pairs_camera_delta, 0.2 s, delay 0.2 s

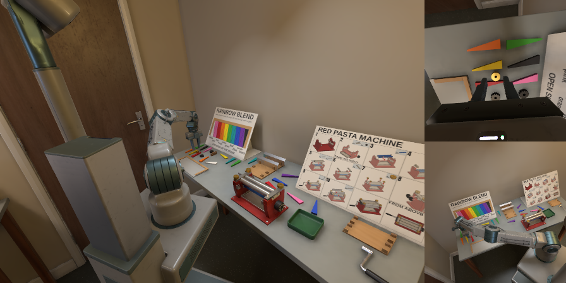R -114 38 1368, 13 92 38, 81 -31 49, 36. Base. Camera 1371, -13 -92 -38

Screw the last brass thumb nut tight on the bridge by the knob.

position x=+2 y=+2 z=+1 rotation rx=-0.1 ry=-0.5 rz=-0.2 | base forward=+0 left=+0 turn_left=+0.0
